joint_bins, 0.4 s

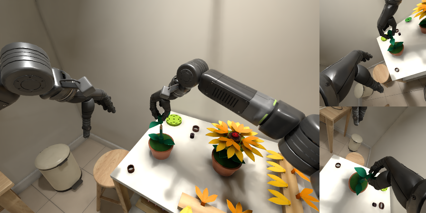R joints 92 8 -75 69 85 -67 0, 550 101 1026, -2 0 -100, 48 88 -1, 12, tips 15 34 124, 24 60 125, 6 61 125, -10 43 56, -22 42 52. L joints 97 69 -65 125 81 -86 46, 416 261 1095, 0 -1 -100, -99 17 0, 96, tips 15 12 123, 21 -106 124, 4 -106 125, -13 -107 122, -28 -104 102. Torso joints 276. Base. Head 11 32. Camera 108 19 1384, 81 16 -57, 18 -98 -1

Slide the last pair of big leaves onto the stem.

124 124 131 113 135 128 101 0 128 128 128 128 128 128 128 128 128 128 128 128 128 128 128 128 128 128 128 128 128 128 255 128 128 128 128 128 128 128 128 128 128 128 128 128 128 128 128 128 128 128 128 128
